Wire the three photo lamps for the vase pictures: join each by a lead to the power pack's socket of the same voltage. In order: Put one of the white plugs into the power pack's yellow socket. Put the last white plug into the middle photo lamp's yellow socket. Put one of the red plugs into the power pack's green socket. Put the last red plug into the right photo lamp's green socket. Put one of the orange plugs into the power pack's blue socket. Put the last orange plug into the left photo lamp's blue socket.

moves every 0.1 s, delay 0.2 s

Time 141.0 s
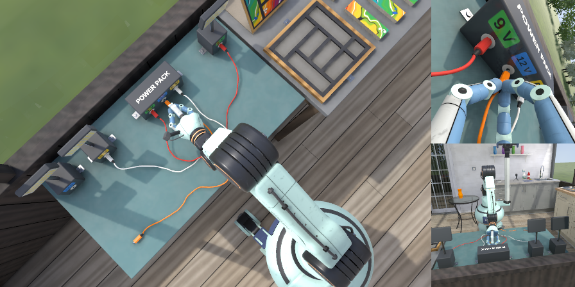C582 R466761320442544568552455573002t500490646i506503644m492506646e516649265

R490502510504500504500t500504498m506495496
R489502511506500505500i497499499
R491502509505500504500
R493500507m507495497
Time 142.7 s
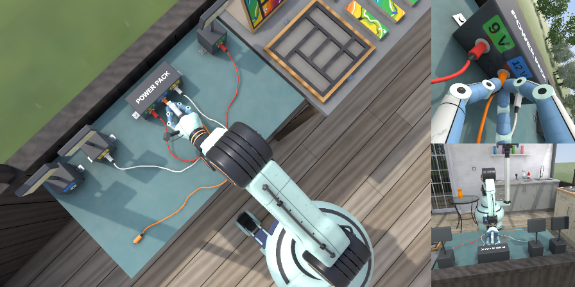C582 R465759319439537570553454571008t500487646i510506646m490506646e515649266

R497487469490485489500
R496489462489482487500
R496491459490480486500
R495493458492478486500
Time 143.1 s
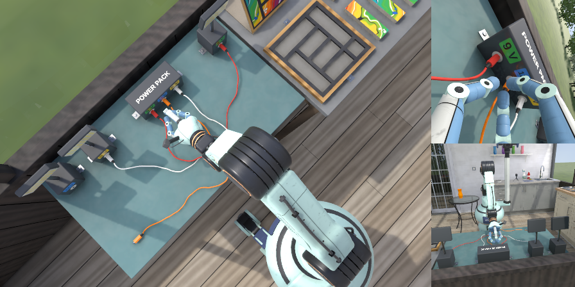C582 R464754307434554552533458585012t500485647i512507646m488507647e523635259

R493495455494477488500
R492497453496476490500
R492498451497475492500
R492499449498474495500
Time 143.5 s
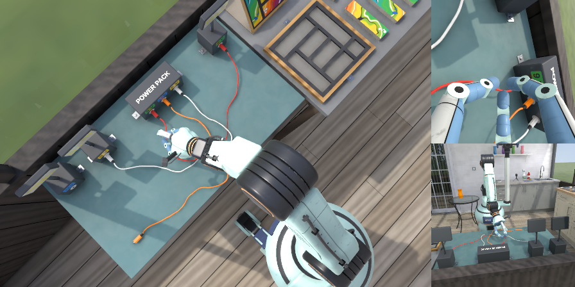C582 R461752288433570525496464593013t500485647i512507646m488507647e528627252

R491501448499474498500
R491502448499474501500
R490504448499474504500
R490505449498474506500
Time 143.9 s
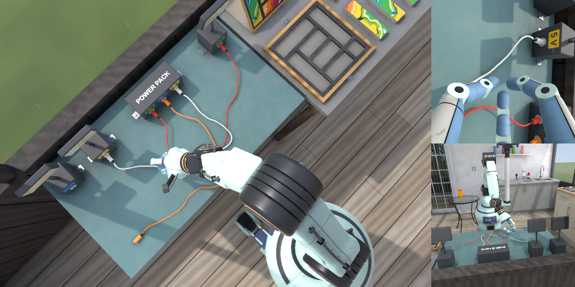C582 R457752266434575499460466585013t500485647i512507646m488507647e527625248

R490507450496475508500
R490508450495475509500
R489511451494476509500
R489513453494477509500
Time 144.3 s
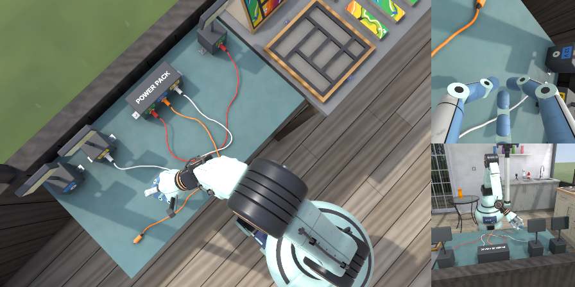C582 R453754243433568472435463566013t500485647i512507646m488507647e520631248

R489515459494480508500
R490516466494484507500
R492516476495490505500
R494514486497495502500
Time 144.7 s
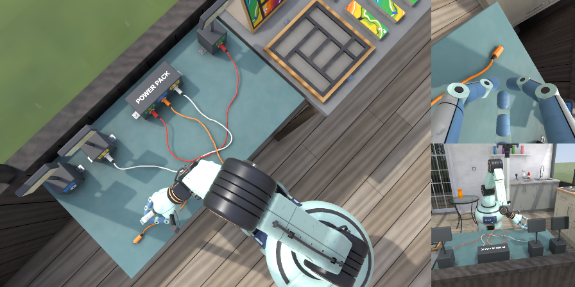C582 R448759224438558447422459547013t500485647i512507646m488507647e509642248

R497508493
hold
hold
hold
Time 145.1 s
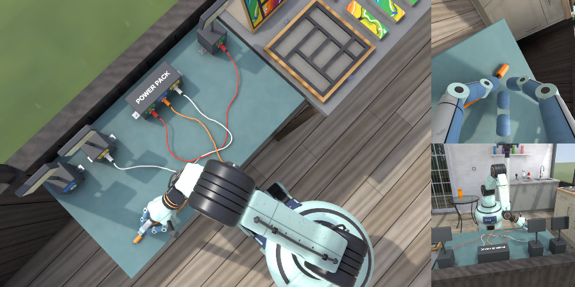C582 R445764218440554440420458542013t500485647i512507646m488507647e505647248

R497502496501500500500
R493504491
R492506489500499499500
R492507490500499500500
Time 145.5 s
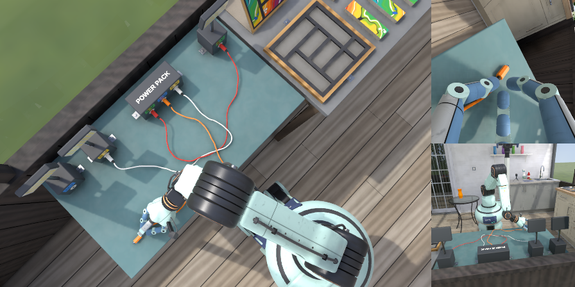C582 R444765217440554441420457542013t500485647i512507646m488507647e504648247

R494508493
R497508496
R499505499499500500500
R500502500
